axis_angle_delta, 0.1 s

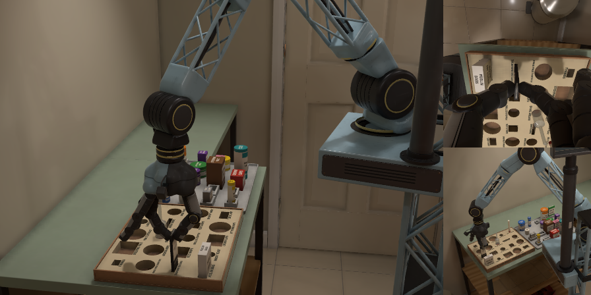R 423 537 122, 2 1 -100, 97 24 2, 2, tips 0 -15 175, 30 102 174, 0 11 178, -30 95 177. Camera -118 1474 717, 38 -86 -34, -91 -40 -1

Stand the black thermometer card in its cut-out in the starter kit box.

position: 0.0 -0.1 -0.6; gripper: 0.0; thumb: 0.0 0.7 -0.3; index: 0.0 0.6 -0.4; middle: 0.0 -1.2 -0.5; ring: 0.0 0.0 0.0
